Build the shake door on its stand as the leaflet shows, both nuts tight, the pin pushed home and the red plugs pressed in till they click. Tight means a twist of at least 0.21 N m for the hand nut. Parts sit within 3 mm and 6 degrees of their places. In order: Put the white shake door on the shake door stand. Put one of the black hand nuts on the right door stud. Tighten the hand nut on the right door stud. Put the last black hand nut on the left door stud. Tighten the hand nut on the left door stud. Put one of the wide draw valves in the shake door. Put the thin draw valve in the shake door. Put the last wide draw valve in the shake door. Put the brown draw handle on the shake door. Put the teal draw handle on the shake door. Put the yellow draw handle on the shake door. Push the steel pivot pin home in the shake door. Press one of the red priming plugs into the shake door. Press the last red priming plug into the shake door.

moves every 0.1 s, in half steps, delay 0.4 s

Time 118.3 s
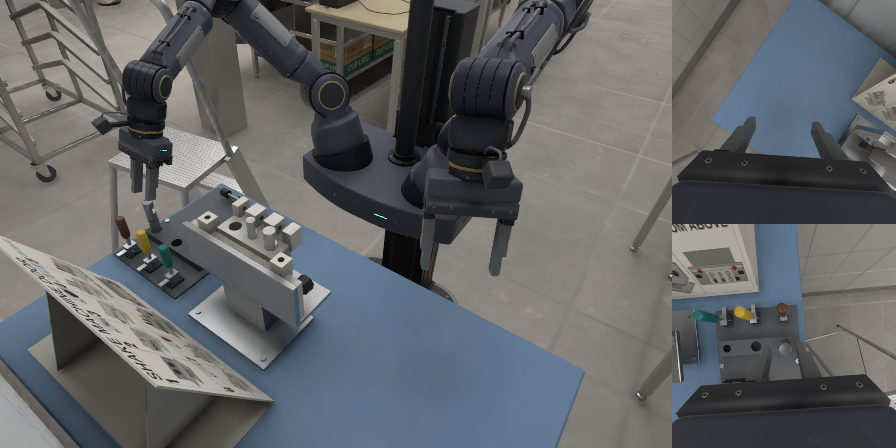C541 R399647444480594473420500559035e435569531 L542612359496594466401500512080e586551445

R502518501
R500506503
hold
hold
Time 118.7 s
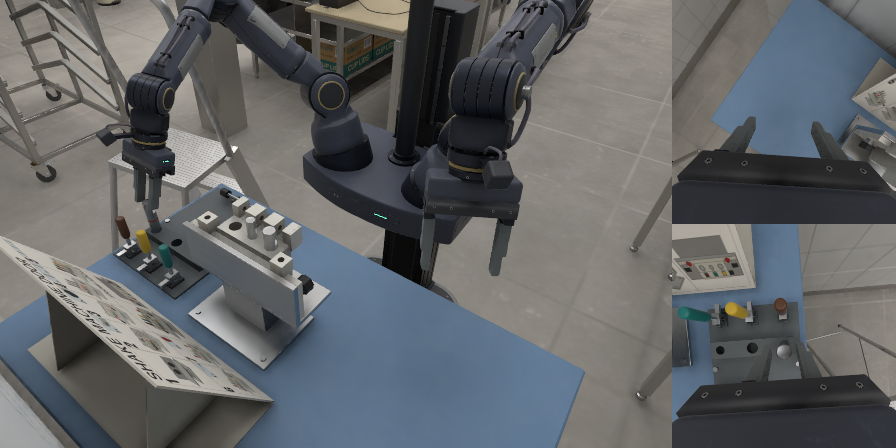C541 R399655444479594472420500560035e432572530 L542612359496594466401500512080e586551445

R502498501500500500465
hold
hold
hold
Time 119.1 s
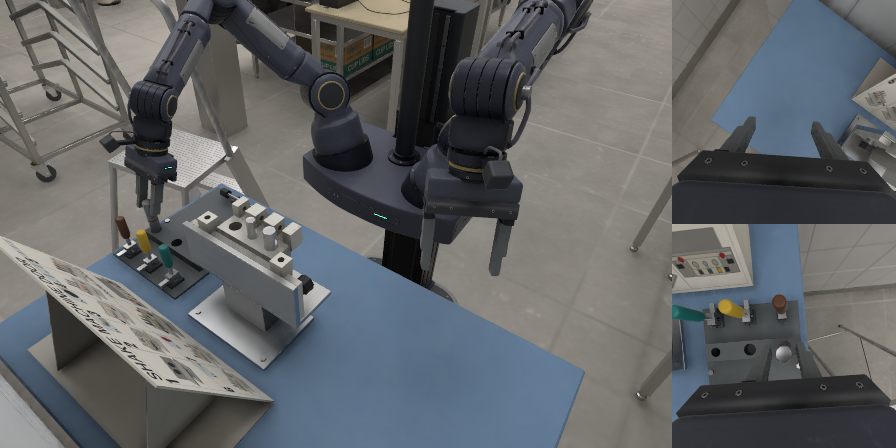C541 R399657444479594472420500560035e432572530 L542612359496594466401500512080e586551445

hold
hold
hold
hold
R502490501
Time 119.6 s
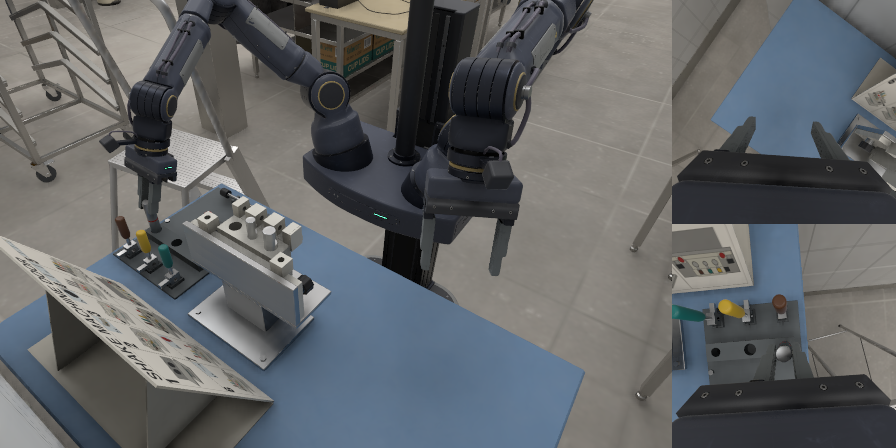C541 R399657444479594472420500560022e432572530 L542612359496594466401500512080e586551445

R502476501
R502454501
R502436501
R502414501
R503400500
R508396496
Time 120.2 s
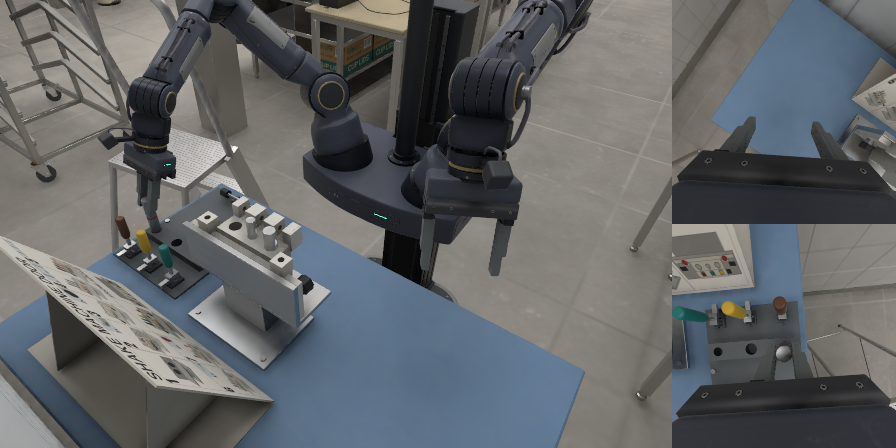C541 R399652444479594473420500560022e433571531 L542612359496594466401500512080e586551445

R516402490
R532418479e510492487
R549428464
R566444452
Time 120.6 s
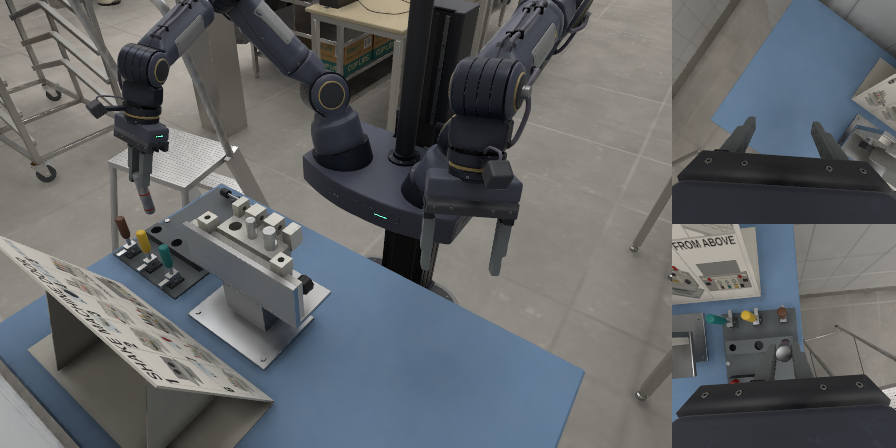C541 R400633443479594472420500560022e438566533 L542612359496594466401500512080e586551445

R579452442
R582460442
R582460442
R583458441
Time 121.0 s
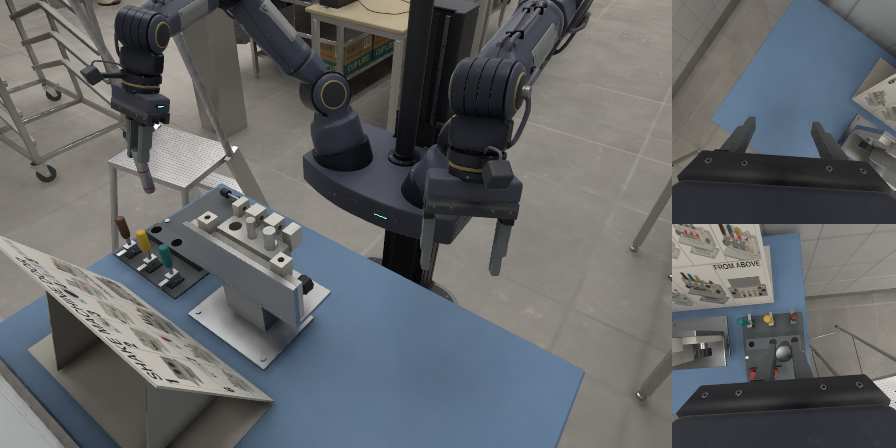C541 R407620438479594473420500560022e440565531 L542612359496594466401500512080e586551445

R584460439
R583460441e515508433
R584460442
R586468440
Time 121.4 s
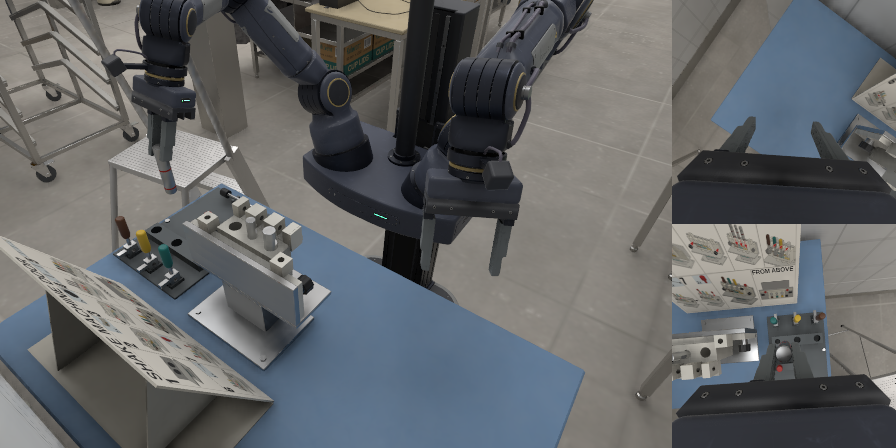C541 R423611426479594473420500560022e443563521 L542612359496594466401500512080e586551445

R586480440
R576498446
R563510456
R538526474
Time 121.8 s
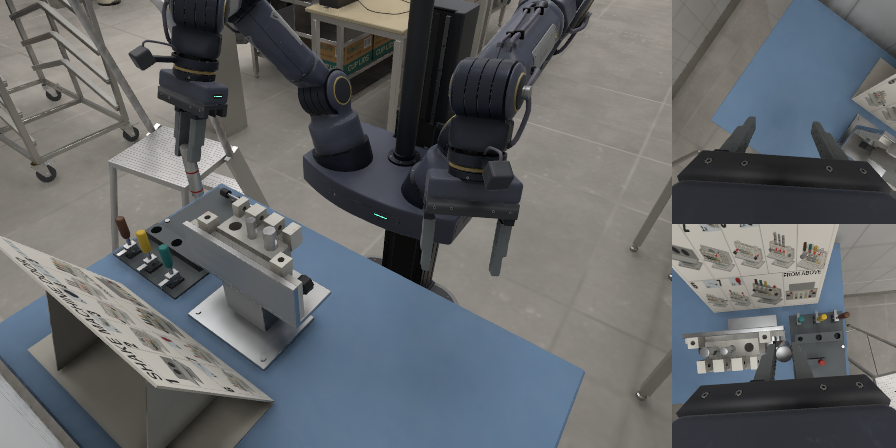C541 R440603413479594473420500560022e447564507 L542612359496594466401500512080e586551445

R517534491
R502530501e486508499
R500518503
R500508503
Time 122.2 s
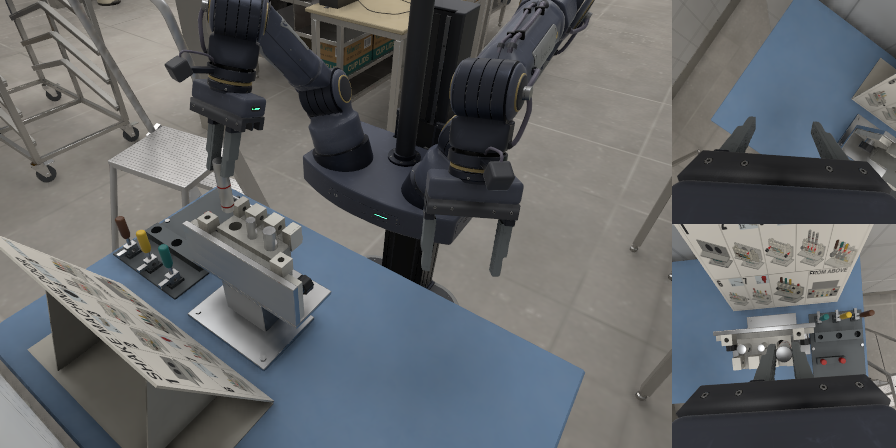C541 R456605401479594473420499560022e454566493 L542612358496594466401500512080e586551445

hold
hold
hold
hold
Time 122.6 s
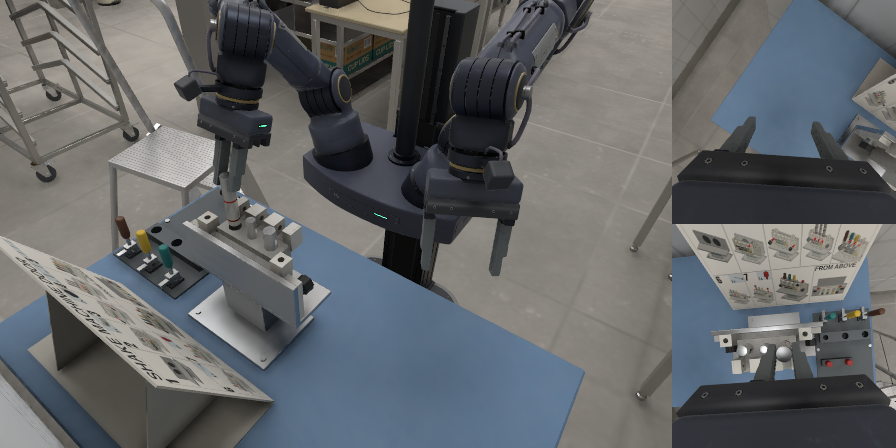C541 R456610401479594472420500560022e452567493 L542612358496594466401500512080e586551445

hold
R499498504
hold
R499498504
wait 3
